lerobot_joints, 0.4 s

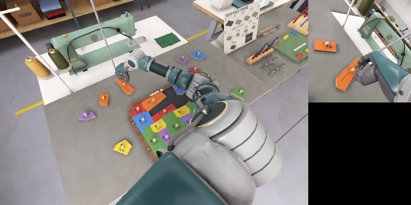R joints 28 44 -30 82 49 -54 3, 606 -294 69, -1 0 -100, 98 22 -1, 22, tips 15 28 125, 24 65 126, 6 66 125, -10 41 66, -21 39 59. Torso joints 811. Base. Head -44 59. Camera 103 -52 697, 36 -35 -86, -70 -72 0
{"j1.pos": 28.1, "j2.pos": 44.4, "j3.pos": -30.3, "j4.pos": 81.6, "j5.pos": 48.8, "j6.pos": -53.5, "j7.pos": 2.8, "grip.pos": 23, "thumb_x.pos": 15.3, "thumb_y.pos": 28.0, "thumb_z.pos": 124.8, "index_x.pos": 23.9, "index_y.pos": 65.2, "index_z.pos": 125.8, "middle_x.pos": 6.0, "middle_y.pos": 65.5, "middle_z.pos": 125.5, "ring_x.pos": -10.0, "ring_y.pos": 40.5, "ring_z.pos": 65.7, "little_x.pos": -21.5, "little_y.pos": 39.3, "little_z.pos": 59.3, "t1.pos": 811.4, "forward.pos": 0.0, "left.pos": 0.0, "turn_left.pos": 0.0, "pan.pos": -44.3, "tilt.pos": 59.3}

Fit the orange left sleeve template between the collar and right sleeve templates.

{"j1.pos": 29.4, "j2.pos": 43.0, "j3.pos": -31.2, "j4.pos": 78.7, "j5.pos": 51.1, "j6.pos": -52.3, "j7.pos": -1.7, "grip.pos": 23, "thumb_x.pos": 15.4, "thumb_y.pos": 28.1, "thumb_z.pos": 124.8, "index_x.pos": 23.9, "index_y.pos": 65.2, "index_z.pos": 125.8, "middle_x.pos": 6.0, "middle_y.pos": 66.2, "middle_z.pos": 125.5, "ring_x.pos": -10.0, "ring_y.pos": 40.5, "ring_z.pos": 65.7, "little_x.pos": -21.2, "little_y.pos": 39.3, "little_z.pos": 59.4, "t1.pos": 811.4, "forward.pos": 0.1, "left.pos": 0.0, "turn_left.pos": 0.0, "pan.pos": -44.2, "tilt.pos": 59.3}
